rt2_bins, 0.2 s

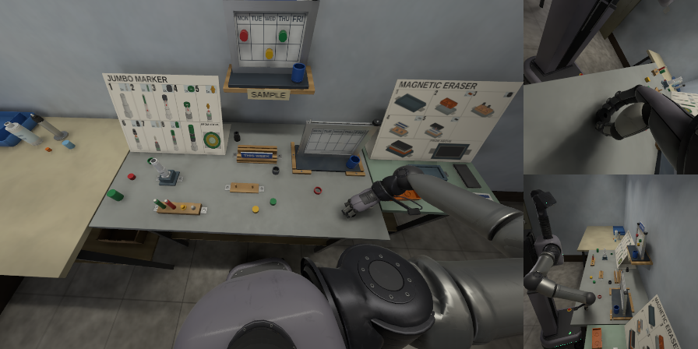R 250 -368 815, 0 0 -100, -9 100 0, 20, tips 12 22 104, 20 55 106, 5 54 105, -8 34 52. Base. Head -12 59. Camera 116 -16 1412, 51 -10 -86, -20 -98 0

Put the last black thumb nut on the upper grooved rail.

0 128 128 133 128 128 128 238 128 128 128 128 128 128 128 128 128 128 128 128 128 128 128 128 128
